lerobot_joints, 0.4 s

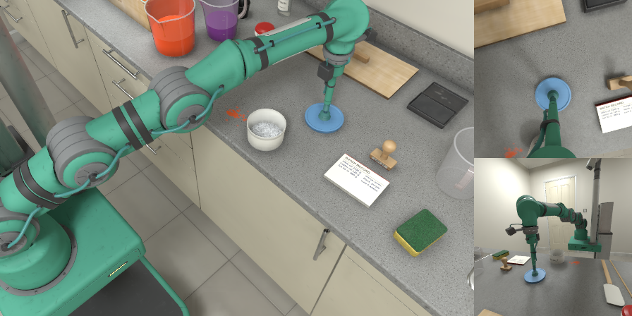R joints -76 67 2 20 -35 108 135, 249 752 10, 1 4 -100, 100 -7 1, 0. Torso joints 498. Camera 622 67 816, -43 42 -80, 69 72 0
{"j1.pos": -75.8, "j2.pos": 66.6, "j3.pos": 1.5, "j4.pos": 20.3, "j5.pos": -34.7, "j6.pos": 108.2, "j7.pos": 135.1, "grip.pos": 0, "t1.pos": 498.1}

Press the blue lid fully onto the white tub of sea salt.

{"j1.pos": -75.9, "j2.pos": 55.8, "j3.pos": 6.0, "j4.pos": 30.4, "j5.pos": -29.9, "j6.pos": 97.7, "j7.pos": 140.0, "grip.pos": 0, "t1.pos": 499.1}
